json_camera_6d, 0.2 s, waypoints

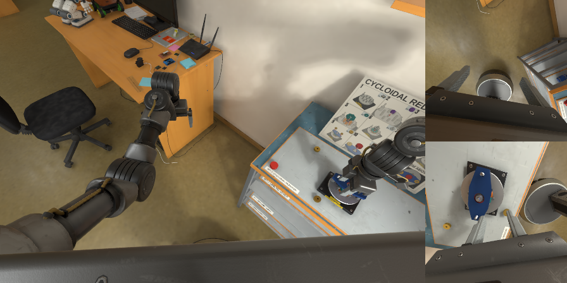R 456 154 673, 0 55 84, -31 80 -52, 46. L -149 -69 790, 0 55 83, 100 -4 3, 110. Base. Camera 769, 0 -55 -83
{"right": {"position": [0.456, 0.154, 0.673], "rotation": [0.952, 0.256, -0.168, -0.306, 0.796, -0.522], "gripper": 0.046}, "left": {"position": [-0.149, -0.069, 0.790], "rotation": [-0.050, -0.832, 0.552, 0.999, -0.041, 0.028], "gripper": 0.110}, "base": [0.000, 0.000, 0.000]}

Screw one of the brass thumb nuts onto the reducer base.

{"right": {"position": [0.409, 0.200, 0.716], "rotation": [0.966, -0.216, 0.141, 0.258, 0.805, -0.535], "gripper": 0.046}, "left": {"position": [-0.149, -0.070, 0.791], "rotation": [-0.050, -0.832, 0.552, 0.999, -0.042, 0.028], "gripper": 0.110}, "base": [0.000, 0.000, 0.000]}
